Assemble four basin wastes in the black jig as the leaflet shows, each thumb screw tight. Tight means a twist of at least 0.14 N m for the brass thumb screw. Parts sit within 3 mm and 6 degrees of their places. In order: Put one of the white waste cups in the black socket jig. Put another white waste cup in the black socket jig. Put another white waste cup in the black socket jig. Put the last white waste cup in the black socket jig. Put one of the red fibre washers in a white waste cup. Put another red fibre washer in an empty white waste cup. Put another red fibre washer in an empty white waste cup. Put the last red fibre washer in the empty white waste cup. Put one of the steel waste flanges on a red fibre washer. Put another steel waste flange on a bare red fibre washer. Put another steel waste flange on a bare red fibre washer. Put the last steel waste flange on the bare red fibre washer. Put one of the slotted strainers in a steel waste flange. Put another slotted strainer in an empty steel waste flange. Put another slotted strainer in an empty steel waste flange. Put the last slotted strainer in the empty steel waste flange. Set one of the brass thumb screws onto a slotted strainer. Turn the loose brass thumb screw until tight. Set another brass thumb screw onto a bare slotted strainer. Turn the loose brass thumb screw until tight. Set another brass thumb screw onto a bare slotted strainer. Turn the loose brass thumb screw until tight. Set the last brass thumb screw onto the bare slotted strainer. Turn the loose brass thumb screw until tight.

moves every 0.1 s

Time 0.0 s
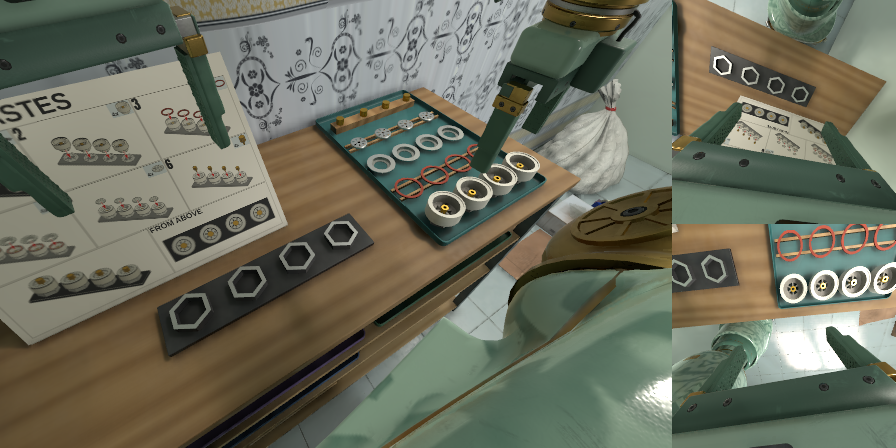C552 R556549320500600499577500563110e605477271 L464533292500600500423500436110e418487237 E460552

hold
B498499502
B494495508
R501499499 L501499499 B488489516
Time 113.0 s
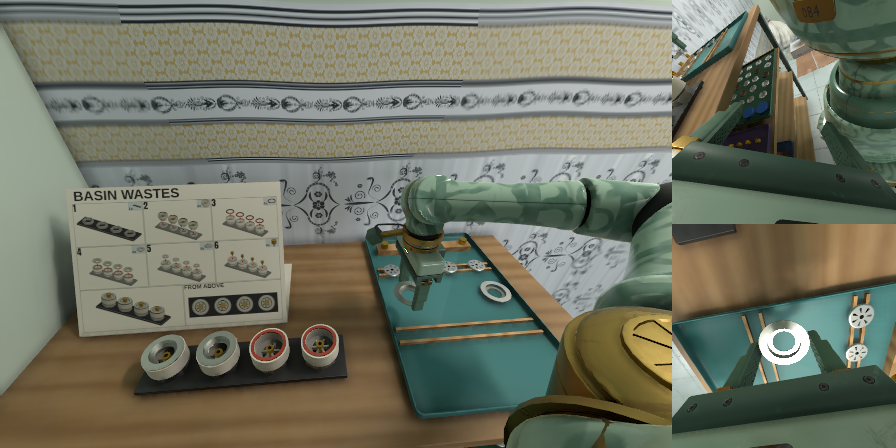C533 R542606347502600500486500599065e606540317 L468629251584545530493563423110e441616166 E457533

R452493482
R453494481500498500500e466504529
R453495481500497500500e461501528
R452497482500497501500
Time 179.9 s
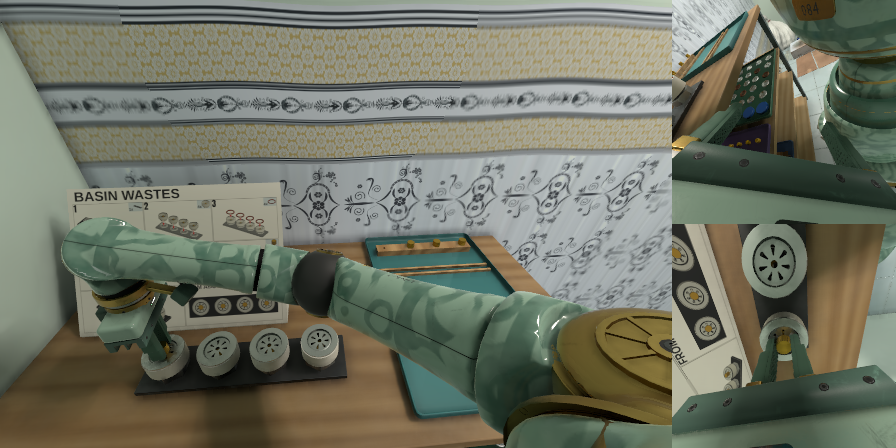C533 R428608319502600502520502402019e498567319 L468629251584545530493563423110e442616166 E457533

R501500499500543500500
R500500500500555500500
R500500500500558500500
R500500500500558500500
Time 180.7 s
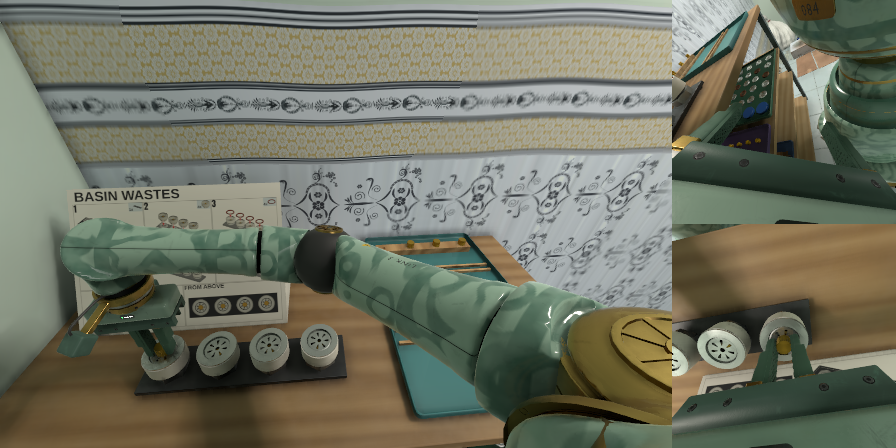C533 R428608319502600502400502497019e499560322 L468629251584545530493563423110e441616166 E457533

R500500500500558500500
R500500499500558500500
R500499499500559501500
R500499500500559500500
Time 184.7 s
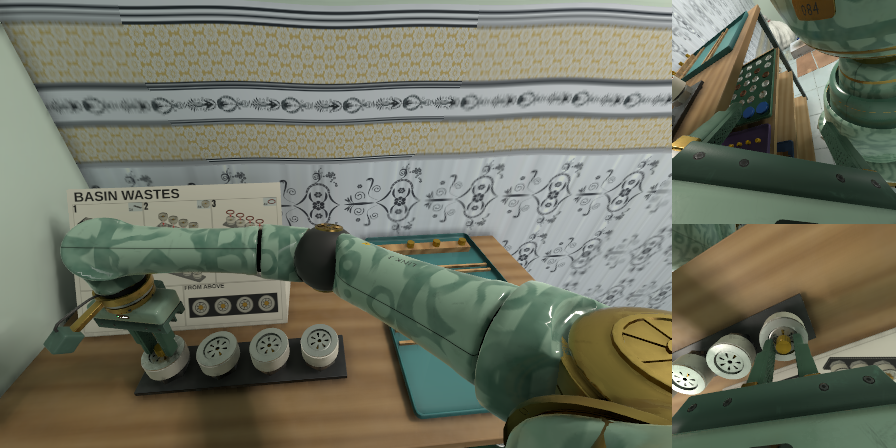C533 R428608319502600502400502500026e499559323 L468629251584545530493563423110e442616166 E457533

R501500499500442500500
R501499499500442500500
R500500500500442500500
R500500500500442501500
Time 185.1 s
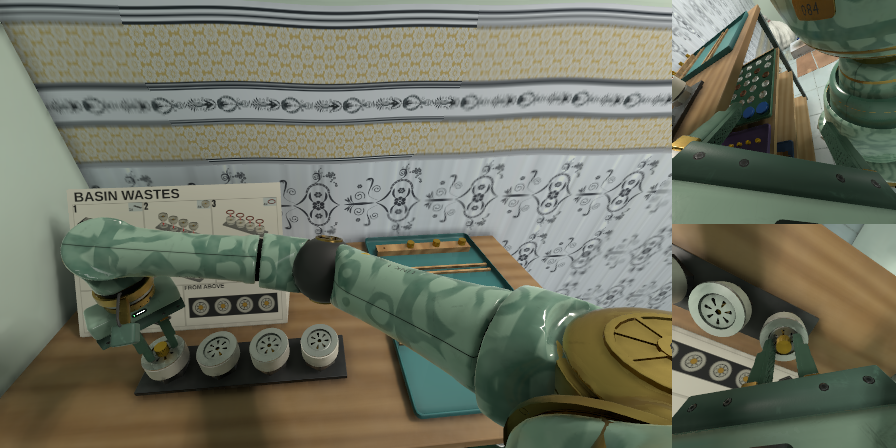C533 R428608319503600501437503423026e499563321 L468629251584545530493563423110e442616166 E457533

R500500500500442501500
R500499500501442500500
R501499499501444500486
R501500499500462500500
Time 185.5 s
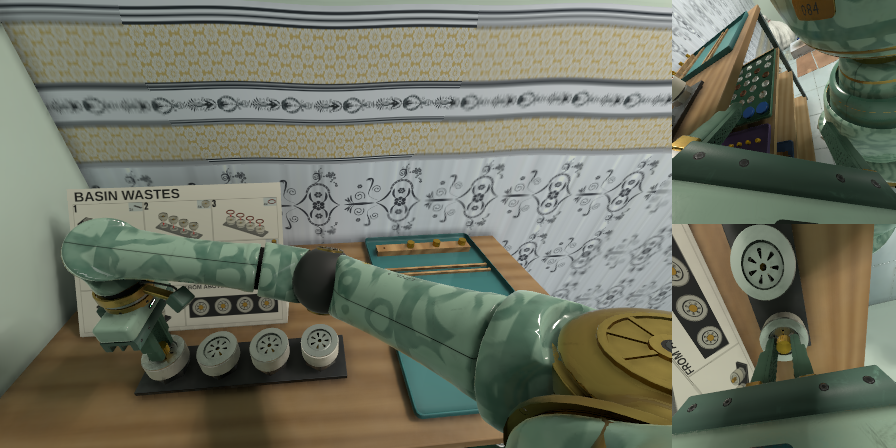C533 R428608319502600502514502401019e498567319 L468629251584545530493563423110e442616166 E457533

R500500500500485500500
R500500500500497500500
R500500500500502500492
R500500500500520500500
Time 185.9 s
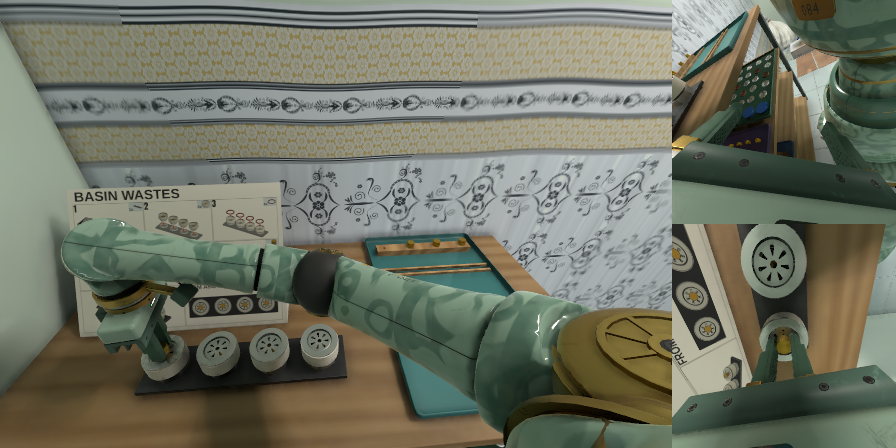C533 R428608319502600502520502402019e498567319 L468629251584545530493563423110e442616166 E457533

R500500500500543500500
R501500500500555500500
R501500500500558500500
R500500500500558500500e501495503
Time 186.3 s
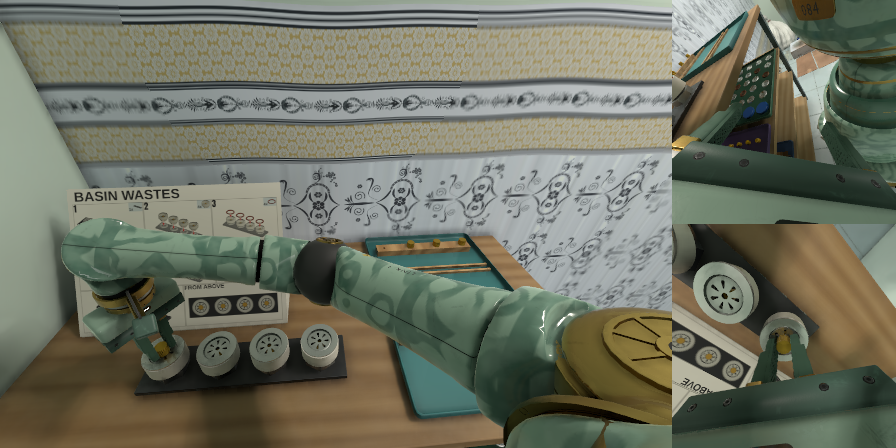C533 R428608319502600502439503421019e499564321 L468629251584545530493563423110e441616166 E457533

R500500500500558500500
R500500499500558500500
R500500500500558500500
R500500500500558500500
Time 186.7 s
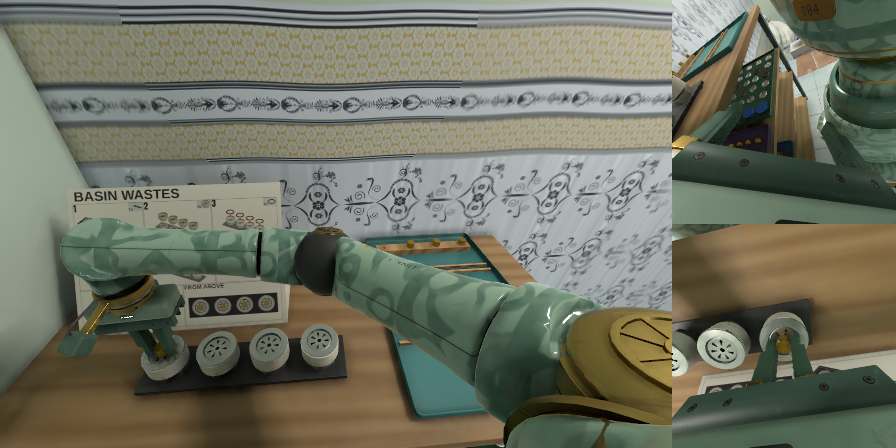C533 R428608319502600502400502497019e499560322 L468629251584545530493563423110e441616166 E457533

R500500500500559500500
R500500500500558500500
R500500500500558500500
R500500500500558500500
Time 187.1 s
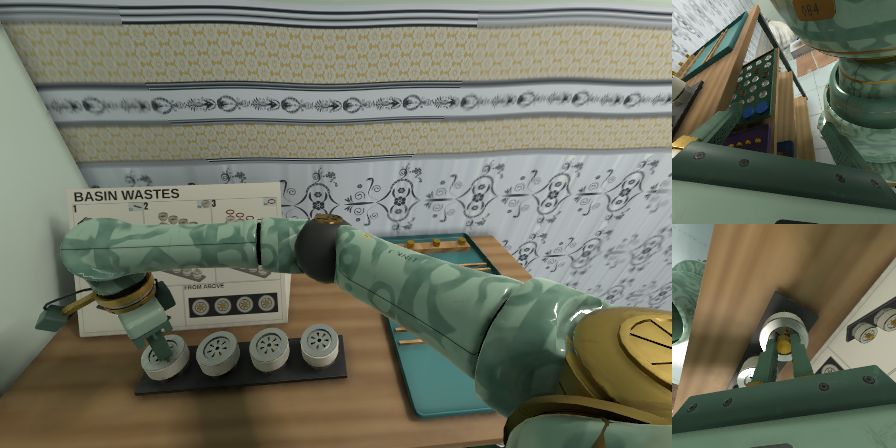C533 R428608319502600502435500576019e499556324 L468629251584545530493563423110e441616166 E457533

R500500500501558500500
R500500500500558500500
R500500500500558500500
R500500500500558500500
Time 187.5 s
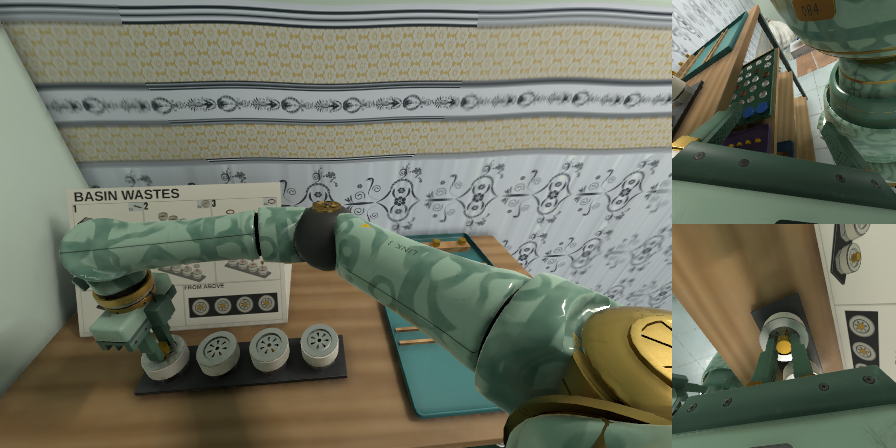C533 R428608319502600502517498599019e499552325 L468629251584545530493563423110e441616166 E457533

R500500500500558500500
R500500500500558500500
R500500499500558500500
R500500499500558500500
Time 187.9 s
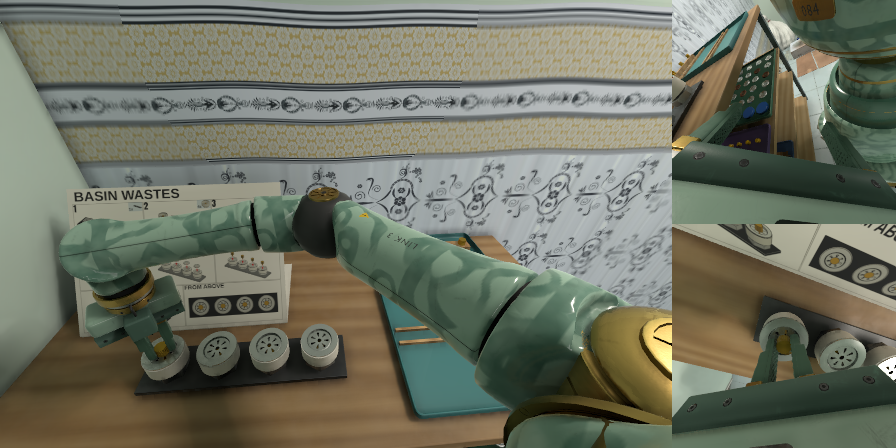C533 R428608320502600502587497550019e499547325 L468629251584545530493563423110e441616166 E457533

R500500500500558500500
R500500500500558500500
R500500500500557500500
R500500500500539500500
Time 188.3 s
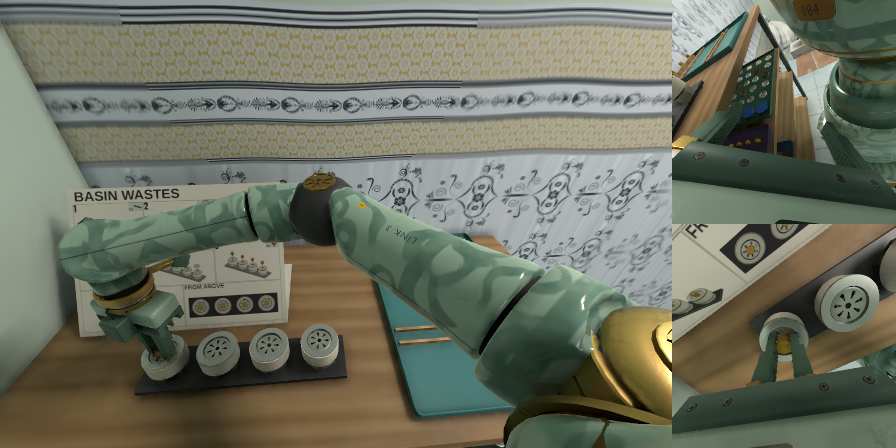C533 R428608320502600502597499476019e499542325 L468629251584545530493563423110e441616166 E457533

R500500499500515500500
hold
hold
R500500500500500500510
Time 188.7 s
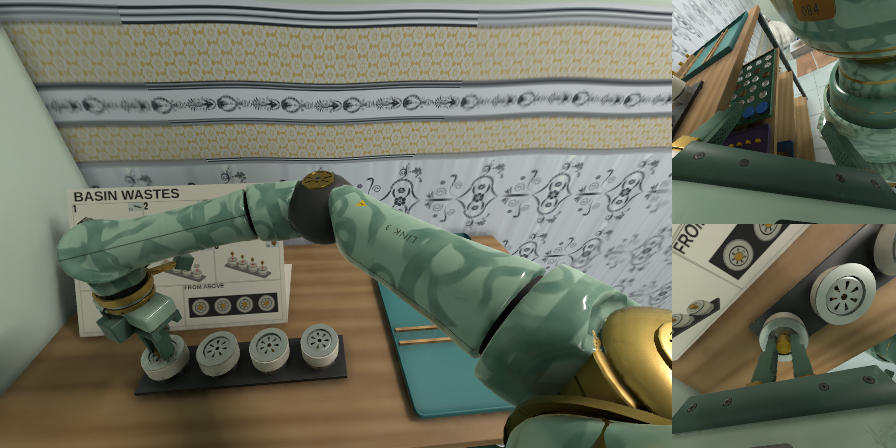C533 R428608320502600502593499463019e498541325 L468629251584545530493563423110e441616166 E457533

R500500500500500500507
hold
hold
R501499500500491500500
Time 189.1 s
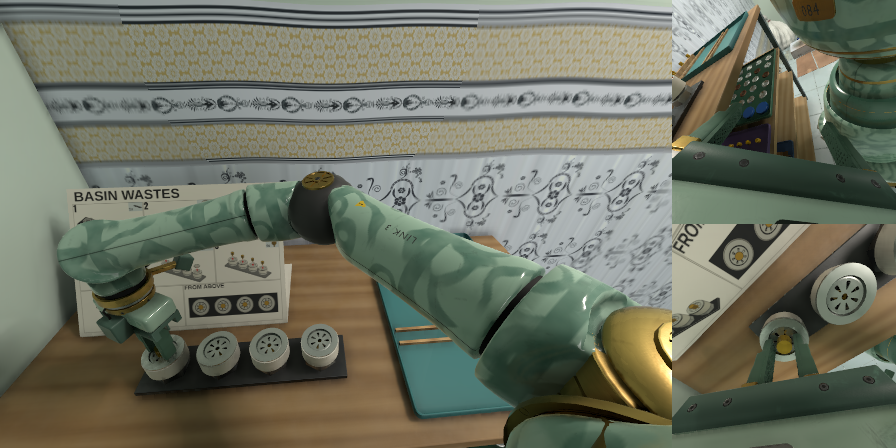C533 R428608320502600502593499463026e498541325 L468629251584545530493563423110e442616166 E457533

R501499499500468500500
R500499499500449500500
R500500500500443500500
R501500500500442500500
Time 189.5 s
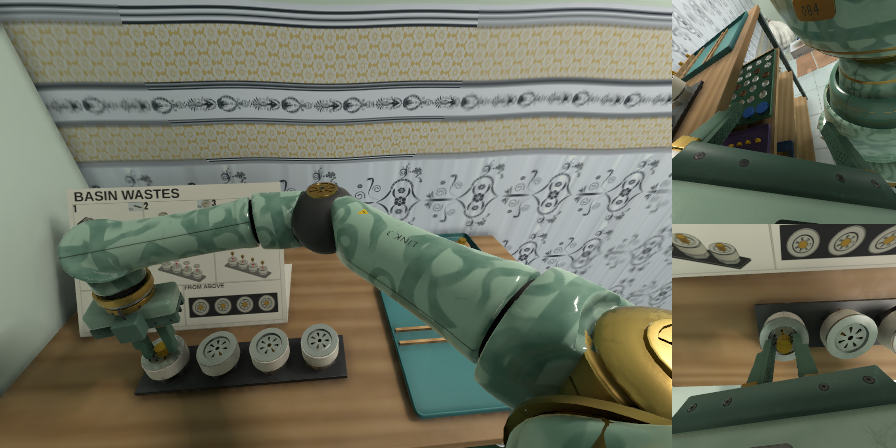C533 R428608320502600502593497537026e499545325 L468629251584545530493563423110e442616166 E457533

R501500500500442500500
R500500500500442500500
R500500500500442500500
R500499499500442500500
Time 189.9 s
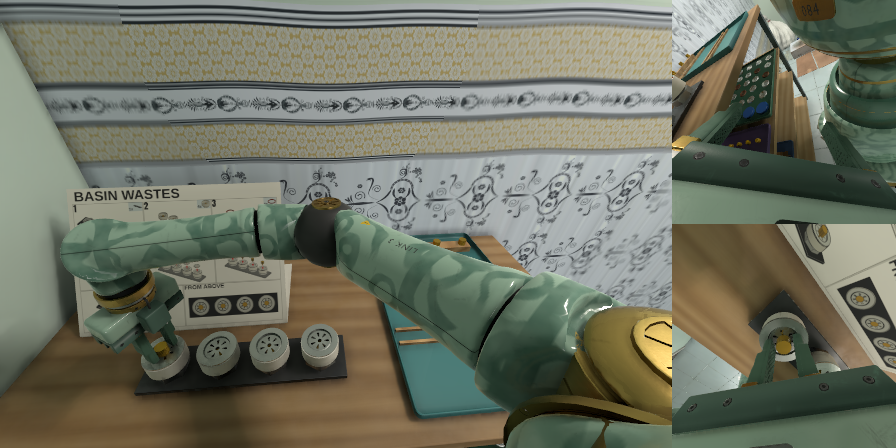C533 R428608320502600502530498595026e500550325 L468629251584545530493563423110e442616166 E457533

R500499499500442500500
R500500499500442500500
R500500500501442500500
R500500500501442500500
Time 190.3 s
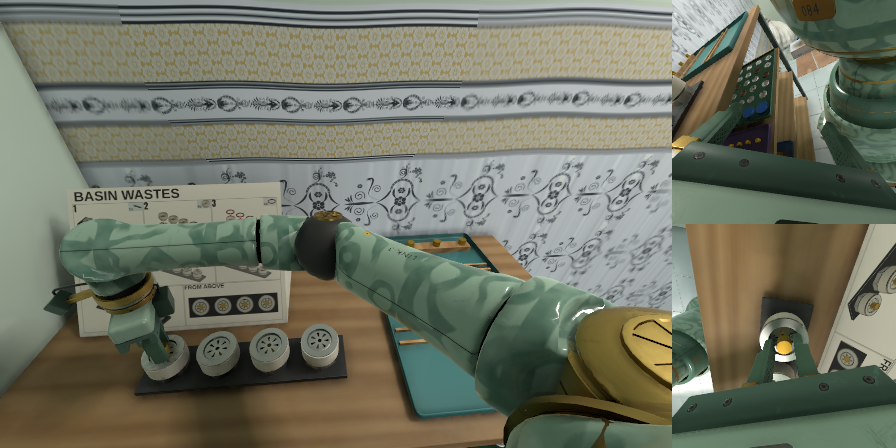C533 R428608319502600502455499589026e499555324 L468629251584545530493563423110e442616166 E457533

R501500500500442500500
R501500500500442500500
R500499500500442500500
R500499500500442500500
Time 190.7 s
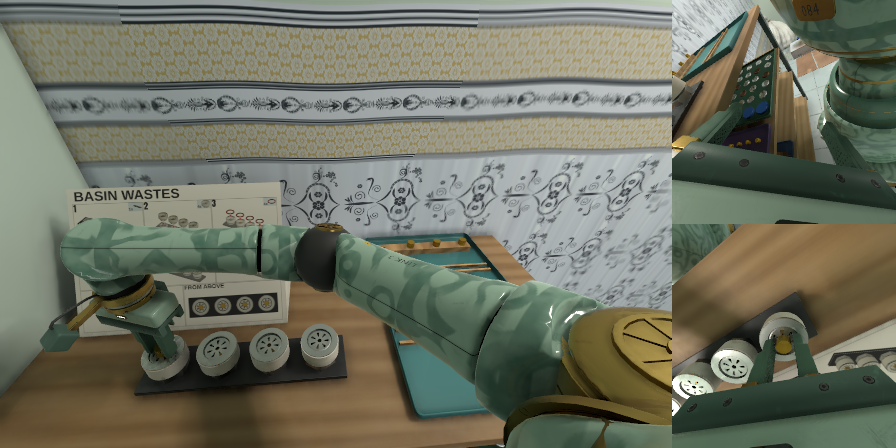C533 R428608319502600502401502511026e499559323 L468629251584545530493563423110e442616166 E457533

R500500499500442500500
R500500499500442501500
R501500500500442500500
R501499500501442500500
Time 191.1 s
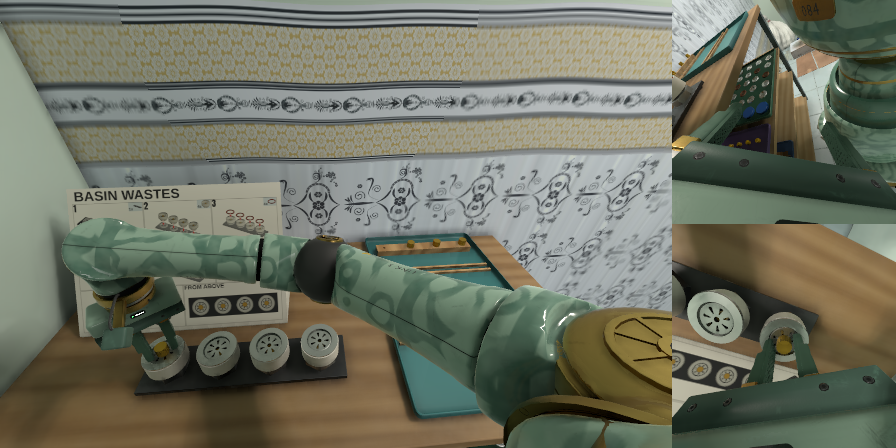C533 R428608319502600502428503430026e499563321 L468629251584545530493563423110e442616166 E457533

R500500500500442500500
R500500500500442500500
R500500500500442500500
R500499499500451500486
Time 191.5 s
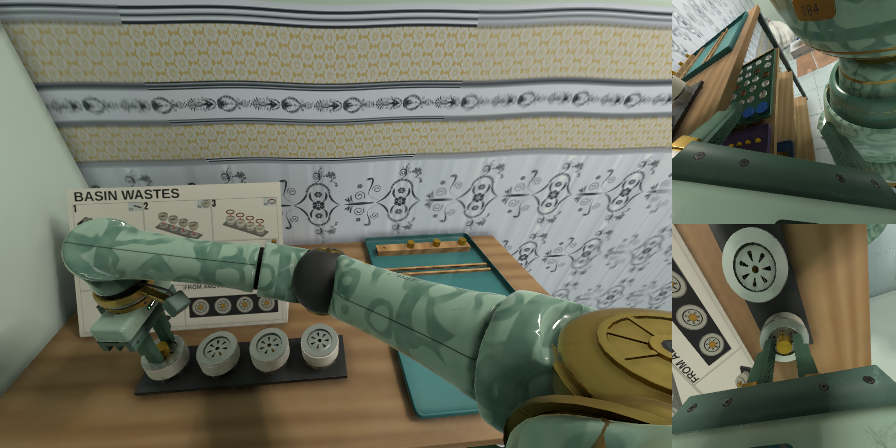C533 R428608319502600502507502400026e498567319 L468629251584545530493563423110e442616166 E457533

R500499499500474500500
hold
hold
R501500500500509500492
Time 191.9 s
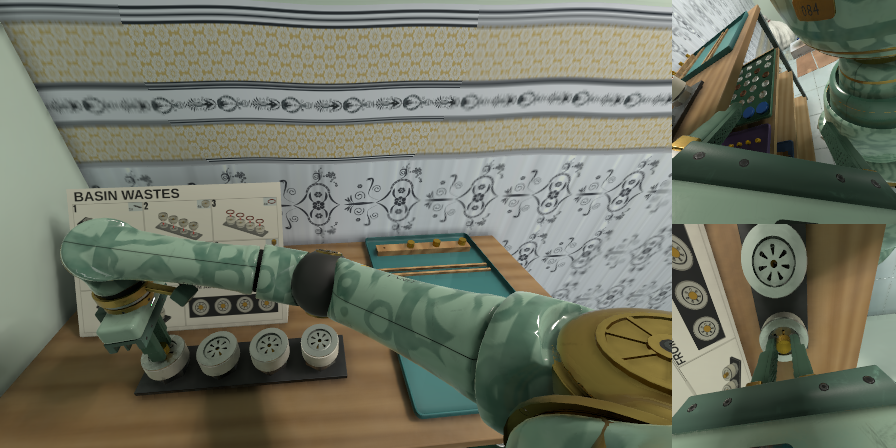C533 R428608319502600502519501402019e498567318 L468629251584545530493563423110e442616166 E457533

R501500500500531500500
R501500500500550500500
R500500500500557500500
R500500500500558500500
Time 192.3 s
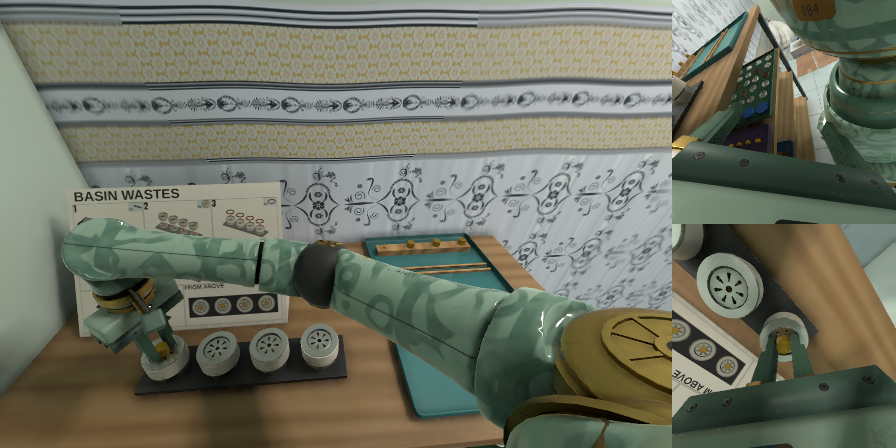C533 R428608319502600502458502409019e498565320 L468629251584545530493563423110e441616166 E457533

R500500500501559500500
R500500500501558500500
R501500500500558500500
R500500500500558500500
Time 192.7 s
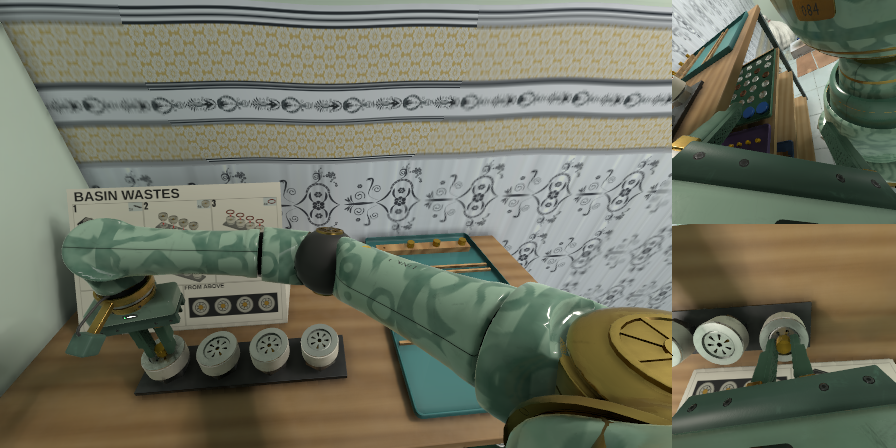C533 R428608319502600502401502486019e499561322 L468629251584545530493563423110e442616166 E457533

R500500499500558500500
R500500499500558500500
R500500499500558500500
R500500499500558500500e500494501
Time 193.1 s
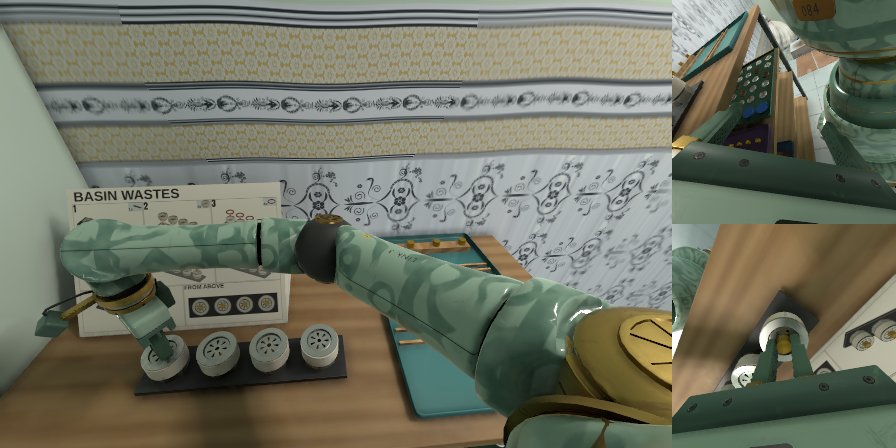C533 R428608319502600502427500568019e499556324 L468629251584545530493563423110e441616166 E457533

R500500500500558500500
R500500500500558500500
R500500500500558500500
R500500499500558500500
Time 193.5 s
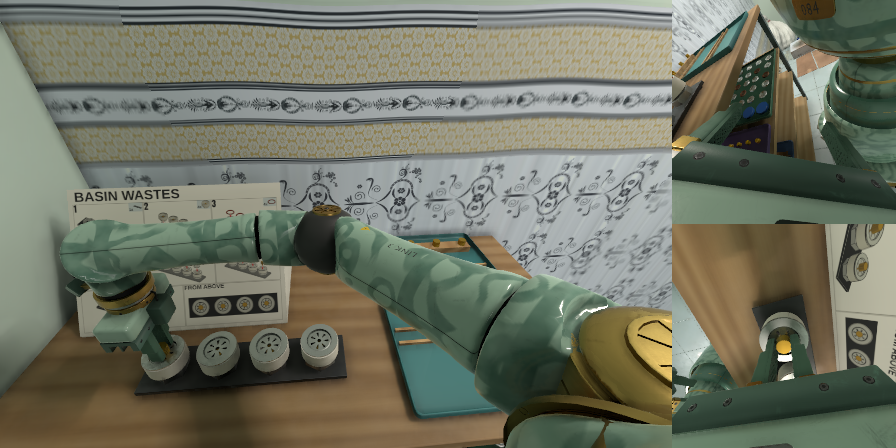C533 R428609320502600502506498600019e499553324 L468629251584545530493563423110e441616166 E457533

R500500499500558500500
R500500500500558500500
R500500500500558500500
R500500500500558500500
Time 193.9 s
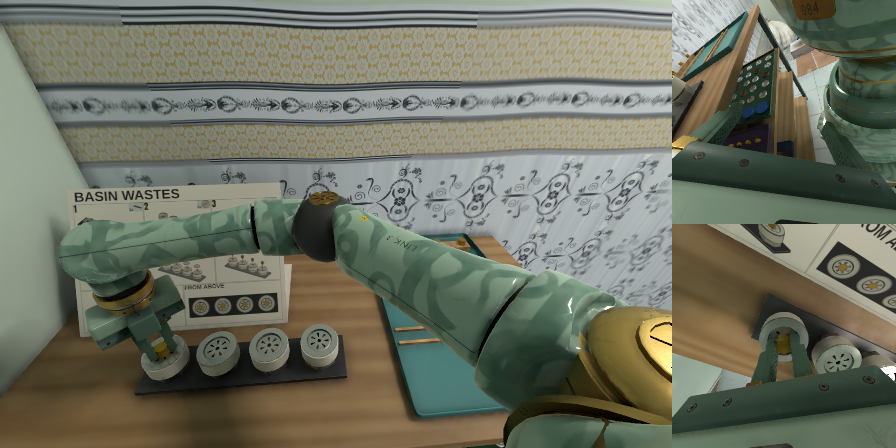C533 R428609320502600502581497559019e499548325 L468629251584545530493563423110e441616166 E457533

R500500500500558501500
R500500500500558500500
R500500500500558500500
R500500500500549500500
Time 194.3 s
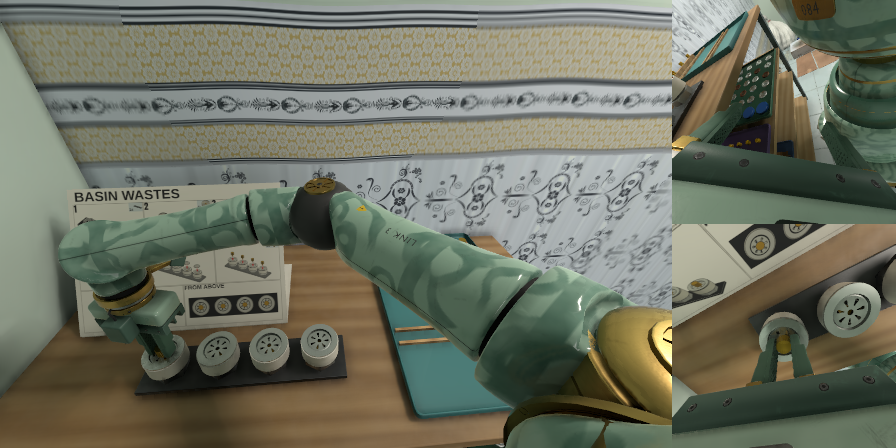C533 R428609320502600502597498477019e499543325 L468629251584545530493563423110e441616166 E457533

R500500500500527500500
hold
hold
R500500500500500500510
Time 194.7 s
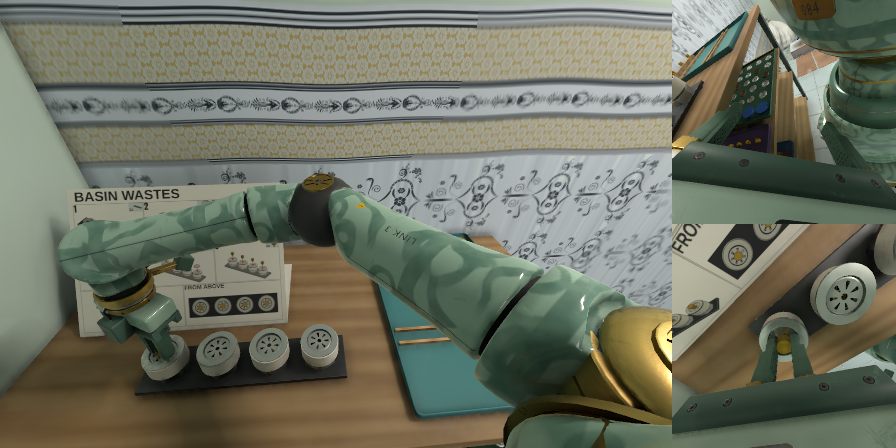C533 R428608320502600502593499463019e498542325 L468629251584545530493563423110e441616166 E457533

R500500500500500500507
hold
hold
R501499499500498500500
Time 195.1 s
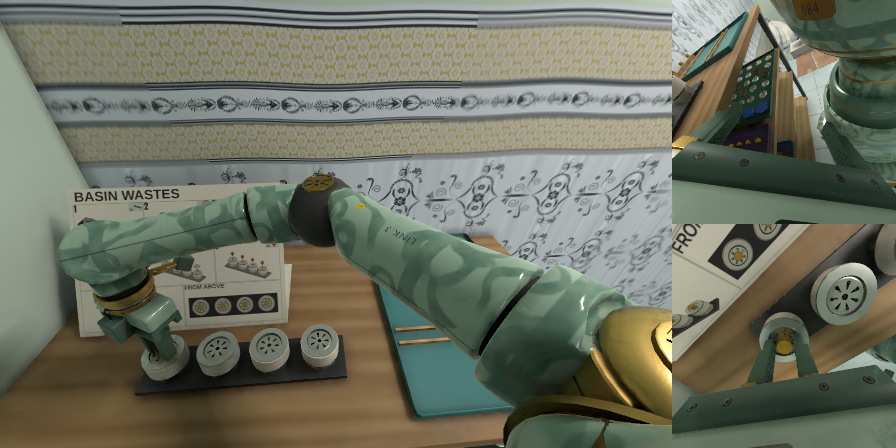C533 R428609320502600502593498463026e498542325 L468629251584545530493563423110e442616166 E457533

R501499499500480500500
R500499500500457500500
R500500500500445500500
R500500500500442500500
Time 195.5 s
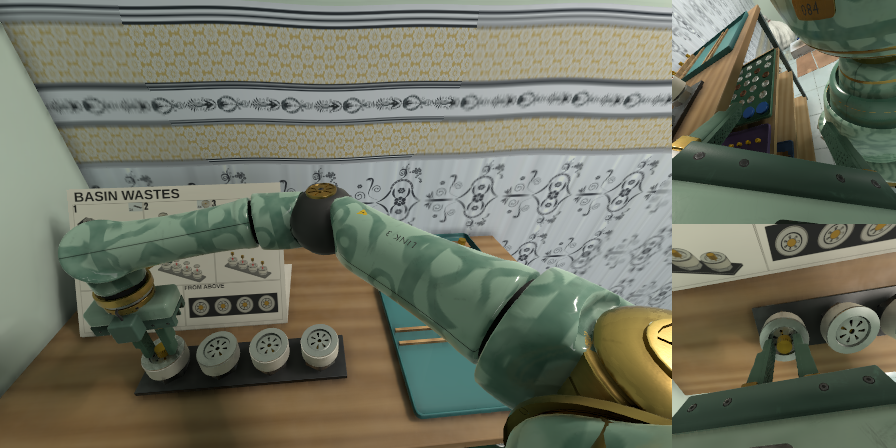C533 R428609320502600502596497526026e499545325 L468629251584545530493563423110e442616166 E457533

R501500500500442500500
R501500500500442500500
R500500500500442501500
R500500499500442500500
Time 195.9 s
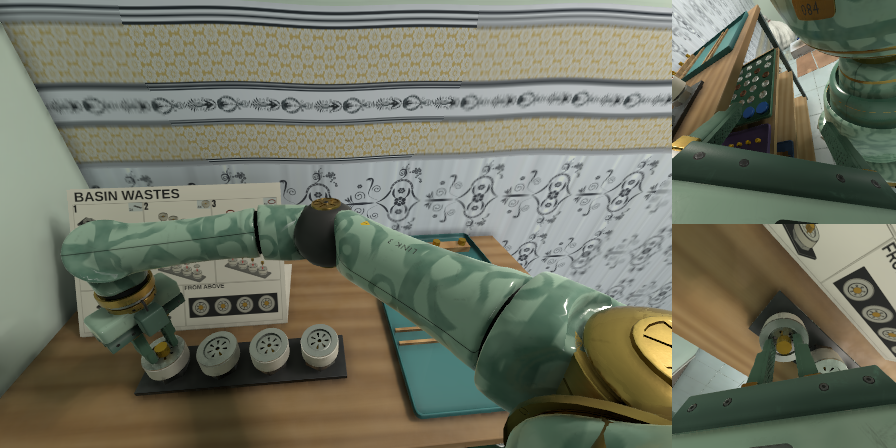C533 R428609320502600502541498591026e500551325 L468629251584545530493563423110e442616166 E457533

R500499499500442500500
R500499499500442500500
R501500500501442500500
R501500500501442500500
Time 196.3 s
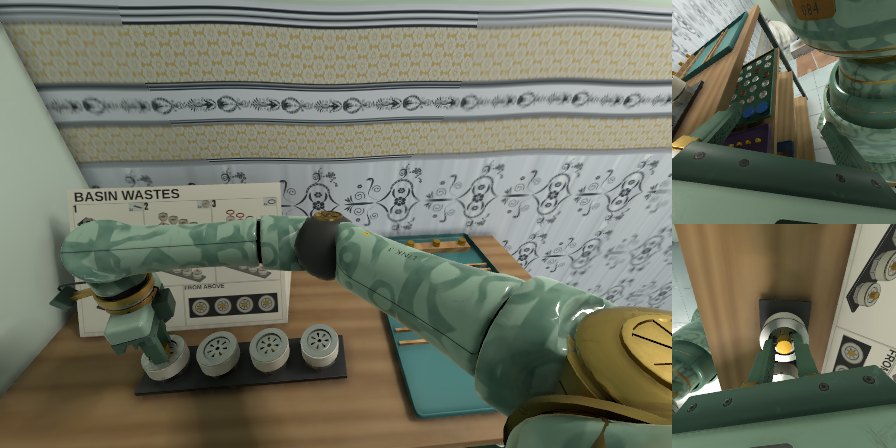C533 R428609319502600502465499594026e499555324 L468629251584545530493563423110e442616166 E457533

R500500500500442500500
R500499500500442500500
R500500500500442500500
R500500500500442500500
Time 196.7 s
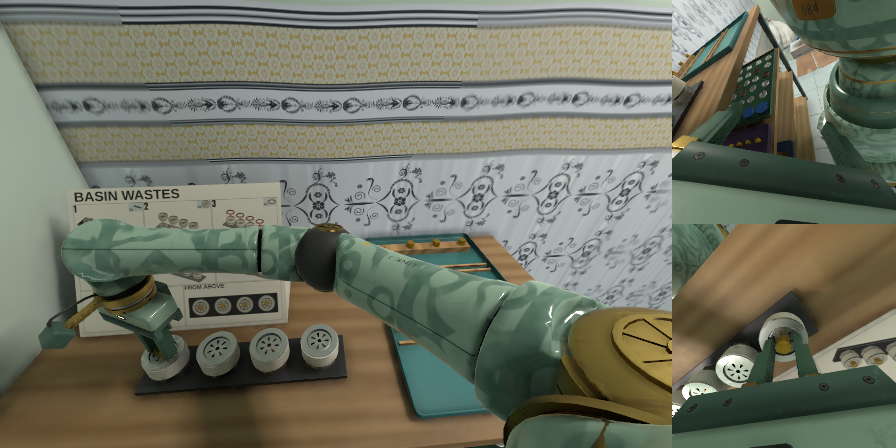C533 R428609319502600502406501533026e499559323 L468629251584545530493563423110e442616166 E457533

R501500499500442500500
R500499499500442500500
R500500500500442500500
R500500500500442501500
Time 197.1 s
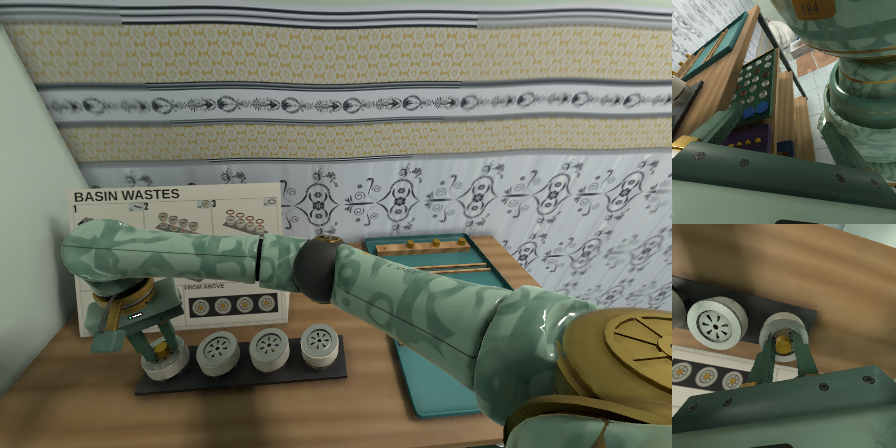C533 R428609319503600501421503439026e499563321 L468629251584545530493563423110e442616166 E457533

R501499500500442501500
R501499500501442500500
R500500499501442500500
R500500499500443500484
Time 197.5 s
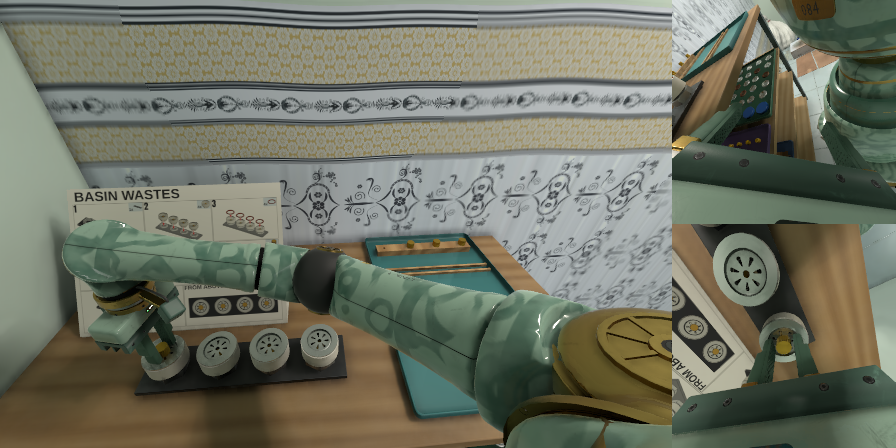C533 R428609319502600502497502400026e498567319 L468629251584545530493563423110e442616166 E457533

R500499500500462500500
R500500500500485500500
hold
R501500500500502500500
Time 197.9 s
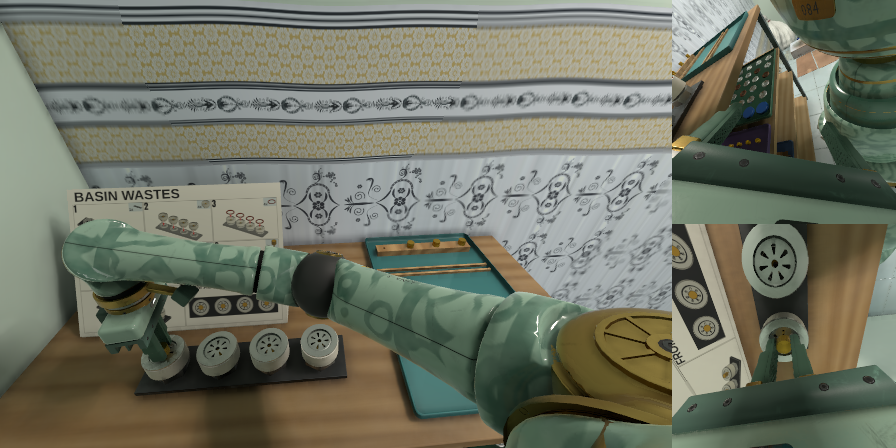C533 R428609319502600502521502402019e498568318 L468629251584545530493563423110e441616166 E457533

R501500500500520500500
R500500500500543500500
R500500500500556500500
R501500499500558500500
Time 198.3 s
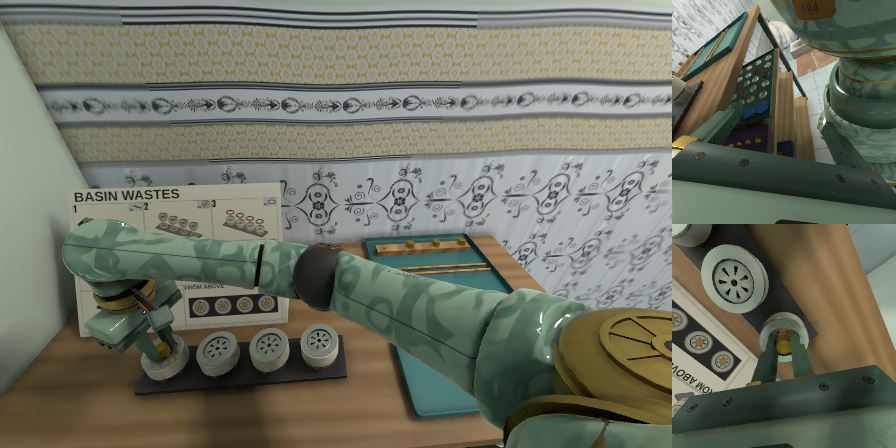C533 R428609319502600502468503405019e498565320 L468629251584545530493563423110e441616166 E457533

R501500499500558500500
R500500499500558500500
R500500500500558500500
R500500500500558500500
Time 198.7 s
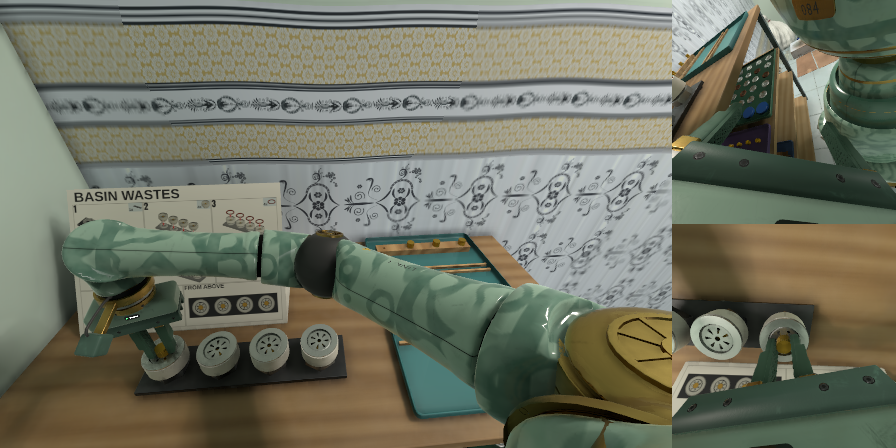C533 R428609319502600502403503475019e499561322 L468629251584545530493563423110e441616166 E457533

R500500500500559500500
R500500499500559500500
R500500499500558500500
R500500500500558500500
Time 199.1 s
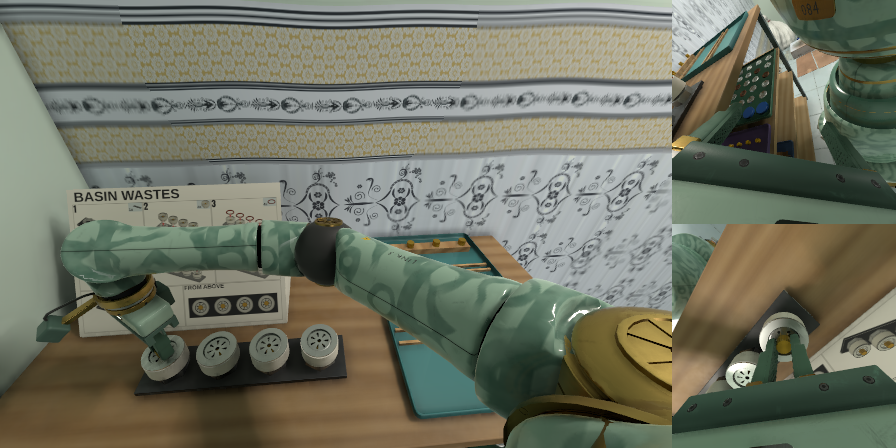C533 R428609319502600502420501560019e499557323 L468629251584545530493563423110e441616166 E457533

R500500500500558500500
R500500500500558500500
R500500500500558500500
R500500499500558500500
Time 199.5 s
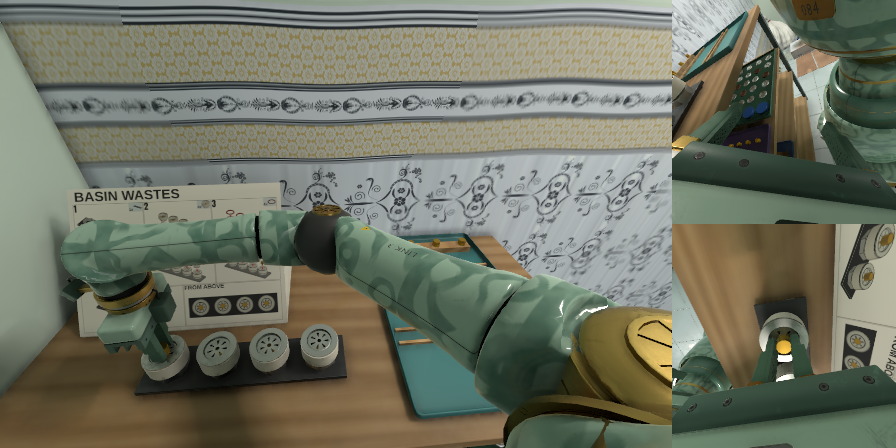C533 R428609320502600502495498600019e499553325 L468629251584545530493563423110e441616166 E457533

R500500499500559500500
R500500500500559500500
R500500500500558500500
R500500500500557500500
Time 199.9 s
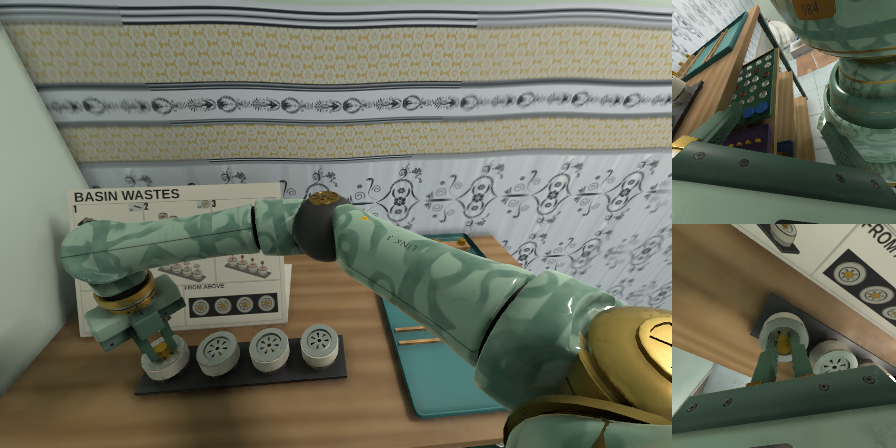C533 R428609320502600502574497567019e499548325 L468629251584545530493563423110e441616166 E457533

R500500500500544500500
R500500500500527500500
R500500499500516500500
R500500499500510500500
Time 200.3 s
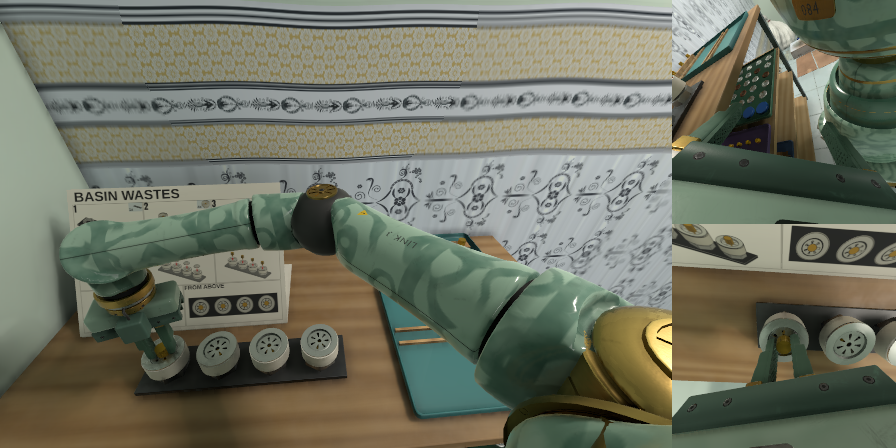C533 R428609320502600502594497534019e499546325 L468629251584545530493563423110e441616166 E457533

R500500499500505500500
hold
hold
R500500500500501500510
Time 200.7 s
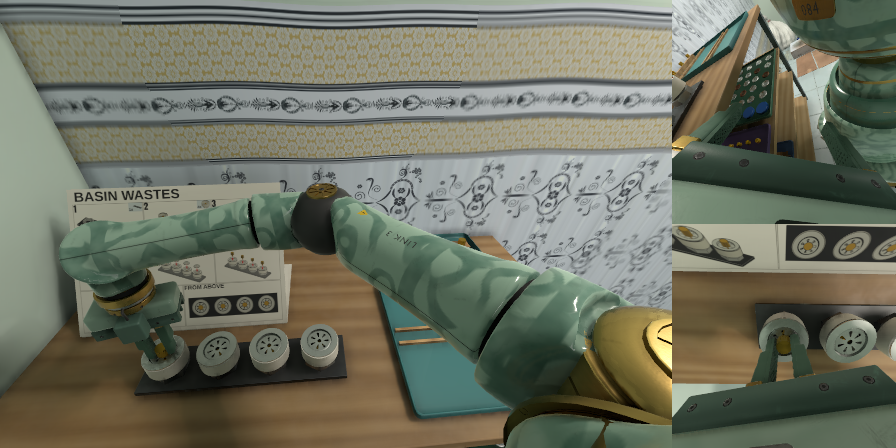C533 R428609320502600502595497532019e499545325 L468629251584545530493563423110e441616166 E457533

hold
hold
hold
R501494500
R502483501
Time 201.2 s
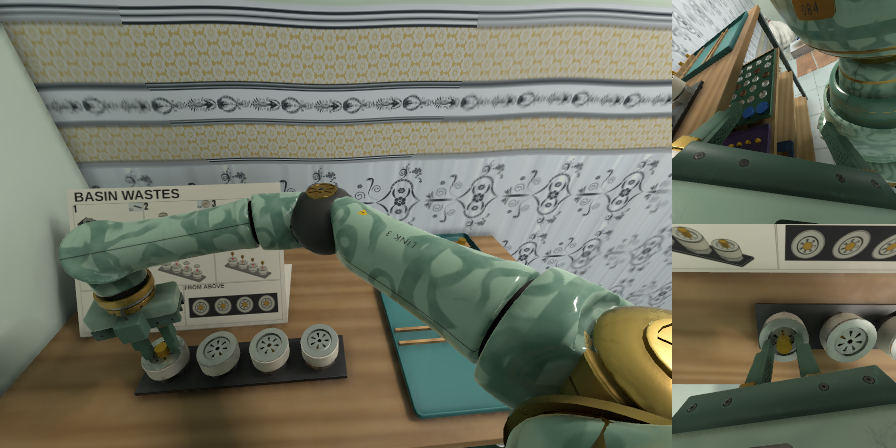C533 R428608320502600502595497531029e499545325 L468629251584545530493563423110e442616166 E457533

R509477506500499500500
R525483516
R539492526500499500500
R544498530500498500500
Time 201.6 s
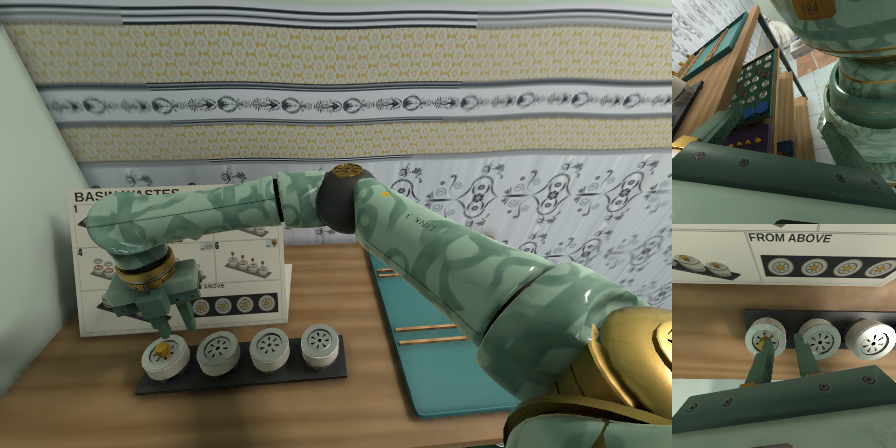C533 R436601325502600502595498532029e509541332 L468629251584545530493563423110e442616166 E457533

R544501529
R544502529500498499500
R545502530
R545502530500499499500e544506511
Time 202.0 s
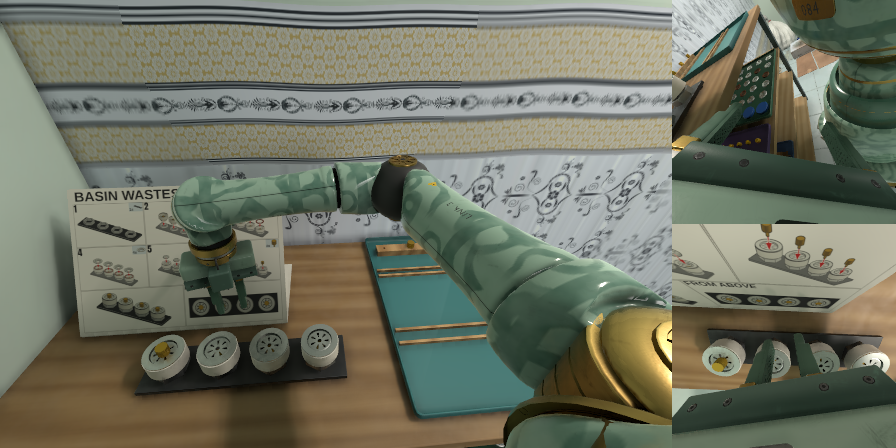C533 R457602339502600502594498535029e529541340 L468629251584545530493563423110e442616166 E457533

R545502530500498499500
R545502530
R545501530500499499500
R544500529500498500500
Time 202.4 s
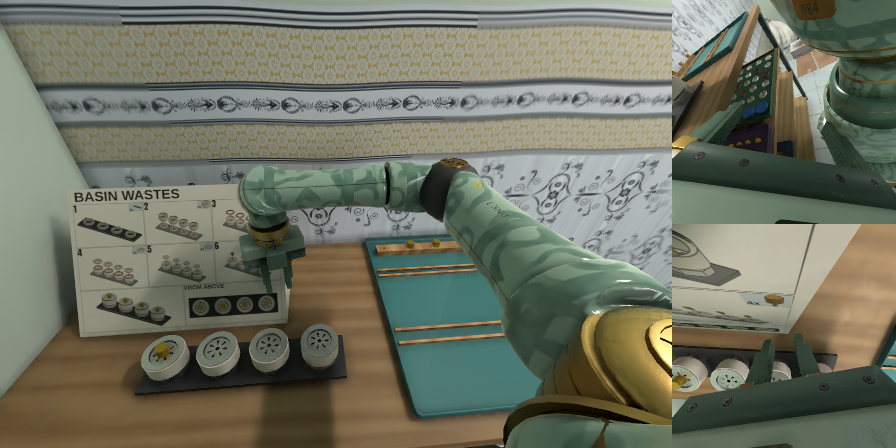C533 R477603351502600501593497537029e548543342 L468629251584545530493563423110e441616166 E457533

R544500529
R544500530500499499500
R544499530500498499500
R543499529
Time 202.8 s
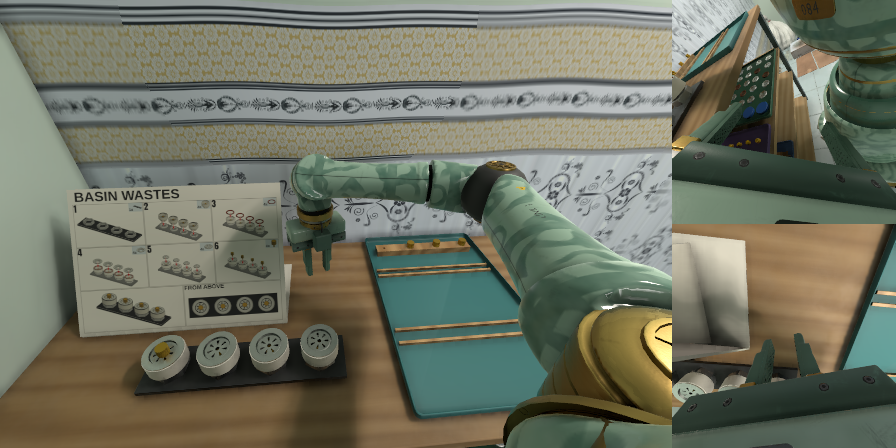C533 R496603364502600500592498540029e564544341 L468629251584545530493563423110e442616166 E457533

R544500529500499500500
R544500529
R544500529500499499500
R543501529
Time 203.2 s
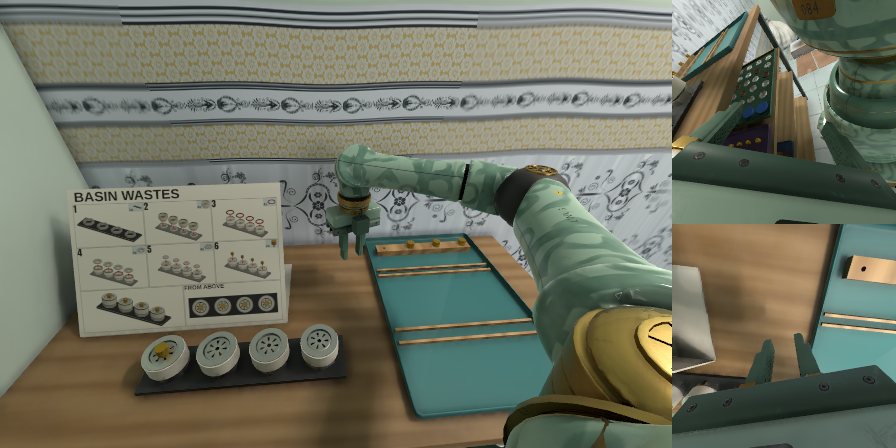C533 R516603376502600499591498541029e575544337 L468629251584545530493563423110e441616166 E457533

R543502530500499500500
R544502530
R544503529
R543505529
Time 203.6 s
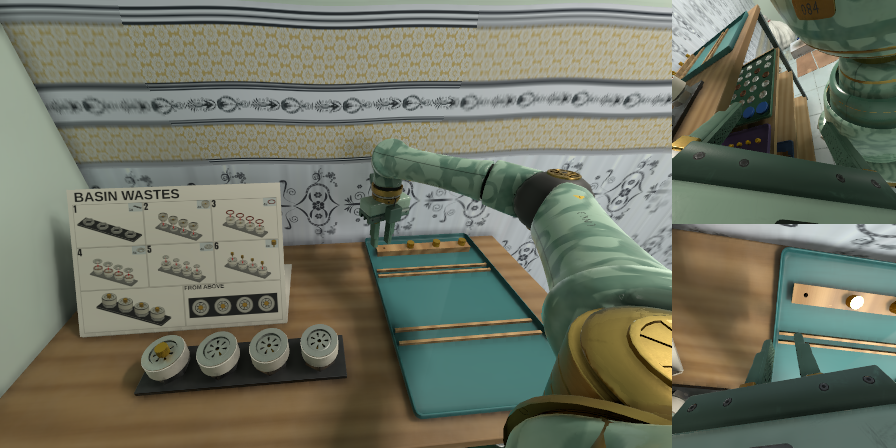C533 R535604389502600498591499542029e581545335 L468629251584545530493563423110e441616166 E457533

R543505529
R543505529
R538507526
R527511518
